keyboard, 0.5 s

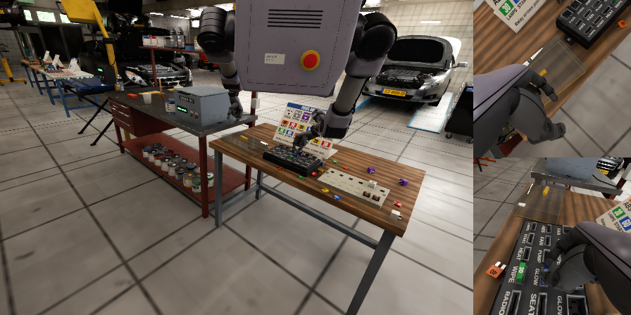R 372 541 1175, -31 92 -25, -52 5 85, 1, tips 15 34 124, 21 57 126, 5 44 74, -11 41 66, -27 38 59. L -12 414 1329, -41 82 -40, -72 -56 -40, 24, tips 15 -20 124, 23 -73 125, 5 -44 74, -11 -40 66, -27 -38 59. Base. Camera 631, 2 46 89, 100 -4 0

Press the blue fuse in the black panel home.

R> a1 f8 w1 i1 e1 l2 x1 thumb 0 2 0 index 0 0 -1 middle 0 -1 1 ring 0 -1 0 little 0 -1 0
